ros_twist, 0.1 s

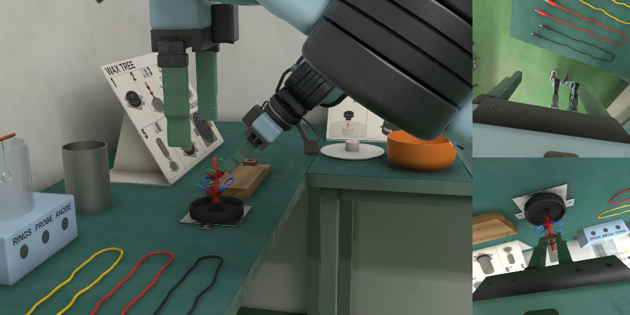R 518 -248 104, 70 1 -72, 5 100 6, 20. L 459 259 292, 0 0 -100, 0 -100 0, 110. Base. Camera 309 859 416, 17 -95 -26, -98 -17 -2

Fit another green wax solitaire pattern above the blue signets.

right_twist: {linear: {x: 0.014, y: -0.001, z: -0.013}, angular: {x: 0.00, y: 0.00, z: 0.00}}
right_gripper: {position: 0.017}
left_twist: {linear: {x: 0.000, y: 0.000, z: 0.000}, angular: {x: 0.00, y: 0.00, z: 0.00}}
left_gripper: {position: 0.110}
cmd_vel: {linear: {x: 0.000, y: 0.000}, angular: {z: 0.00}}
